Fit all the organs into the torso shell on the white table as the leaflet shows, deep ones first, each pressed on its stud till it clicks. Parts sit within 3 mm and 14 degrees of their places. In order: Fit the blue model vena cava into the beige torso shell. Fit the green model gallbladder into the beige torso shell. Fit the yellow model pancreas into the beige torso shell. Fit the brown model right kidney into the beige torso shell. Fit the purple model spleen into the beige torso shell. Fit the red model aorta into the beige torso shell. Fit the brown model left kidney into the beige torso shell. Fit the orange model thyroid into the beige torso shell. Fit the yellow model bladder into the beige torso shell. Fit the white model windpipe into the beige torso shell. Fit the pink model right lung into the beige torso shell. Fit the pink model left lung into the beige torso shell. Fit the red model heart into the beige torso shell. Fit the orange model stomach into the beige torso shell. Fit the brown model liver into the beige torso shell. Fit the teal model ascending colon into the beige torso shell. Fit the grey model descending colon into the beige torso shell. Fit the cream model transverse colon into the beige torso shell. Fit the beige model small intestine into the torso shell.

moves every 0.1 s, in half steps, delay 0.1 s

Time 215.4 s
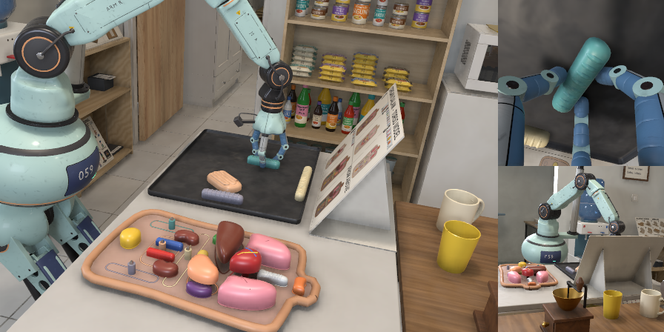C525 R523638559500600500530500595035t500474647i521513647m478514647e464514542

R500502500t500502499i499498499m501498499
Rt500507499i497497498m506496498
Rt500510497i493495496m510494496
Rt500509497
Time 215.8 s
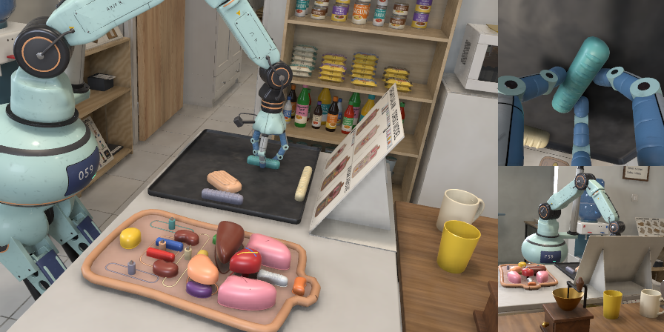C525 R523638559500600500530500595032t500474647i519512647m480513646e464514542

Ri494494497m505494497
R496492491m502494499
R487478477i496494498
R475460453i495495497m505495497
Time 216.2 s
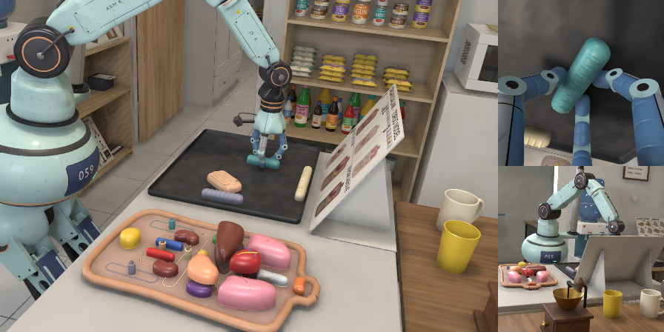C525 R522637557500600500530500595029t500475647i517512646m483512646e464513542

R461444428
R447436406500502500500
R440438393
R435452386
